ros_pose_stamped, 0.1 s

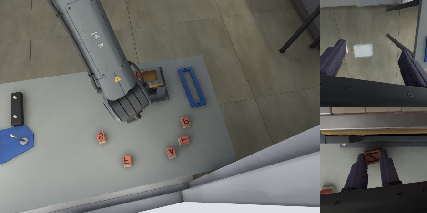R 282 -448 845, -31 4 -95, 11 99 0, 25. L 506 92 1130, 11 -13 -99, -49 -87 6, 94. Base. Camera 564 -507 1536, -33 22 -92, 45 89 5
right_pose: {position: {x: 0.2822, y: -0.4480, z: 0.8449}, orientation: {x: -0.052, y: -0.986, z: -0.011, w: 0.155}}
right_gripper: {position: 0.0249}
left_pose: {position: {x: 0.5058, y: 0.0915, z: 1.1296}, orientation: {x: 0.964, y: -0.251, z: 0.070, w: 0.048}}
left_gripper: {position: 0.0940}
base: {forward: 0.0000, left: 0.0000, turn_left: 0.000}

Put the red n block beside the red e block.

right_pose: {position: {x: 0.2832, y: -0.4483, z: 0.8469}, orientation: {x: -0.052, y: -0.987, z: -0.010, w: 0.155}}
right_gripper: {position: 0.0000}
base: {forward: -0.0001, left: -0.0001, turn_left: 0.000}
